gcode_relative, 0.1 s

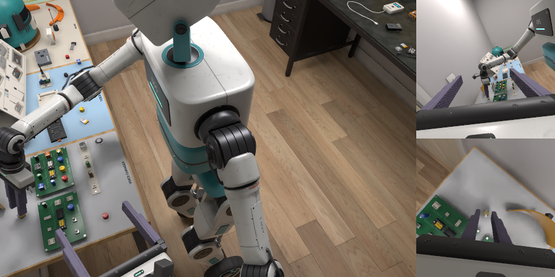R 617 -35 835, 29 18 -94, 52 -85 0, 30. L 368 291 1171, 29 -95 -7, -91 -26 -32, 128. Base. Camera 294 647 1814, -26 -57 -78, -92 40 2

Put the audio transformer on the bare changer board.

T1 G91 G1 X1.2 Y-0.2 Z-2.3 A-0.1 B-0.1 C-0.4 S30.2
